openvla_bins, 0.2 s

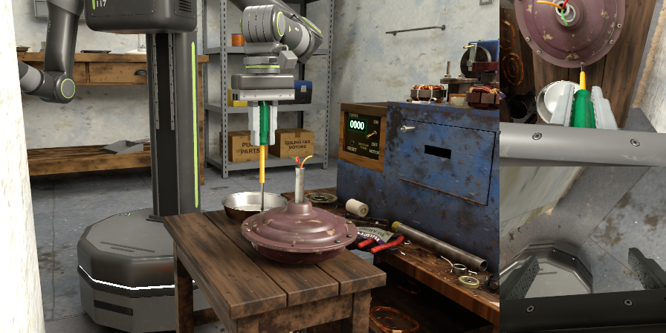R -678 -85 1135, 0 98 21, -93 -8 36, 110. L 25 -53 855, 1 98 19, -93 8 -37, 20. Camera 778, 0 -98 -21

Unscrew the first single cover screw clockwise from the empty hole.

128 128 128 128 128 128 255 128 129 128 128 94 121 1
